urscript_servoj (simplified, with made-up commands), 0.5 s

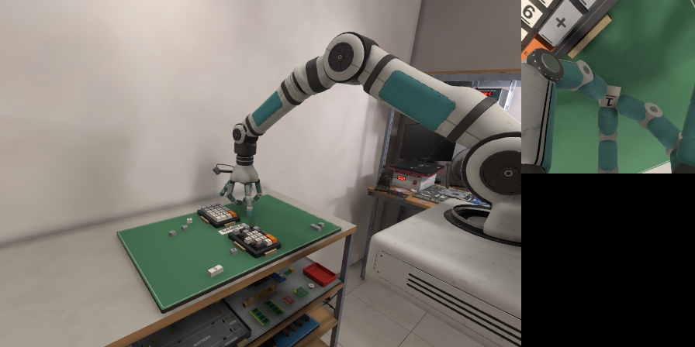R joints -8 53 73 0 54 102, 713 88 46, 0 0 -100, -7 -100 0, 14, tips 0 -15 132, 106 -34 135, 9 12 133, -9 12 132, -104 -34 136. Torso joints 698. Base. Camera -27 583 415, 76 -58 -27, -60 -80 4
servoj([-0.1340, 0.9273, 1.2726, -0.0012, 0.9359, 1.7783])
rq_move(232)
set_thumb([0.000, -0.015, 0.132])
set_index([0.106, -0.034, 0.135])
set_middle([0.009, 0.012, 0.133])
set_ring([-0.009, 0.012, 0.132])
set_little([-0.104, -0.034, 0.136])
set_torso([0.698])
set_base([0.000, 0.000, 0.0000])

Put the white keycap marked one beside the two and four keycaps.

servoj([-0.2196, 0.7282, 1.5972, -0.0023, 0.8115, 0.9762])
rq_move(238)
set_thumb([0.000, -0.014, 0.131])
set_index([0.102, -0.033, 0.138])
set_middle([0.008, 0.011, 0.132])
set_ring([-0.008, 0.011, 0.132])
set_little([-0.102, -0.033, 0.138])
